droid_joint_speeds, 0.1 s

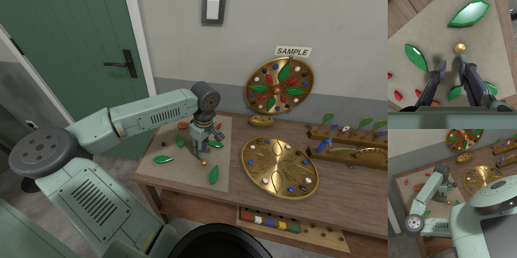R joints -88 100 81 125 76 92 71, 577 154 833, 0 0 -100, -94 34 0, 27. Torso joints 572. Base. Camera 231 33 1305, 65 29 -70, 41 -91 0

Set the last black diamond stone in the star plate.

[-0.36, -0.06, 0.05, -0.34, 0.05, 0.02, 0.04, 0.77, 0.000, 0.000, 0.000, 0.00]
